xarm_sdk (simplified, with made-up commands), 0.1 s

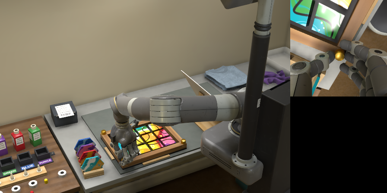R 477 307 68, 0 0 -100, -99 -16 0, 19, tips 0 -20 175, 30 11 176, 0 23 179, -30 14 176. Base. Camera -825 1214 1363, 67 -53 -52, -63 -78 -1
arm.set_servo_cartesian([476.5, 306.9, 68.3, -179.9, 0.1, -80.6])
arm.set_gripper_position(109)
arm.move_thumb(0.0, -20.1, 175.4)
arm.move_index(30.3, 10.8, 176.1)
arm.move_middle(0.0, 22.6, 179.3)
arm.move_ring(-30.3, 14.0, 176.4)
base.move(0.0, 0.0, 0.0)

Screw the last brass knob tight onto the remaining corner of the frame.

arm.set_servo_cartesian([476.5, 306.7, 68.2, -179.9, 0.1, -92.9])
arm.set_gripper_position(24)
arm.move_thumb(0.0, -13.1, 173.4)
arm.move_index(30.3, 10.9, 176.0)
arm.move_middle(0.0, 10.4, 175.3)
arm.move_ring(-30.3, 13.6, 176.0)
